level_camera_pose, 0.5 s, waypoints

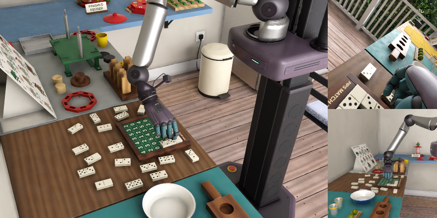R 35 829 982, 12 98 -15, 60 -19 -77, 17, tips 17 24 106, 17 68 107, 6 44 74, -10 40 66, -21 39 59. Base. Camera 869, 2 58 81, 100 -3 0
R509707496512598485560481423017t500500500i500500500m500500500r500500500l500500500 B500500500

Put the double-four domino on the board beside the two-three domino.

R509708496510598480544478413017t500501500i499501500m500500501r500500501l500500501
